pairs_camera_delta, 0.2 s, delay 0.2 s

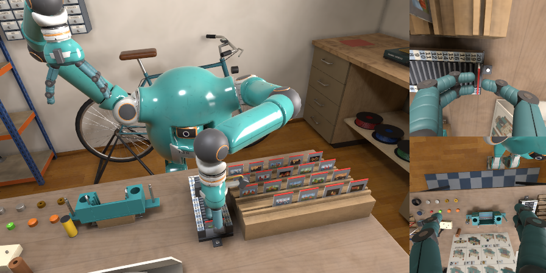R -341 -111 703, 6 83 55, 98 -14 10, 126, tips 0 -75 146, 12 74 147, -12 74 147. L 25 214 655, 5 83 55, 16 54 -83, 10, tips 0 14 130, 12 -13 131, -12 -13 131. Base. Camera 598, -6 -83 -55

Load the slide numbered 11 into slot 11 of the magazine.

R: position x=+0 y=+0 z=+0 | L: position x=+28 y=-59 z=-7 grip=+5 thumb thumb_x=+0 thumb_y=+2 thumb_z=+0 index index_x=+0 index_y=-3 index_z=+0 middle middle_x=+0 middle_y=-3 middle_z=+0 | base forward=+0 left=+0 turn_left=+0.0
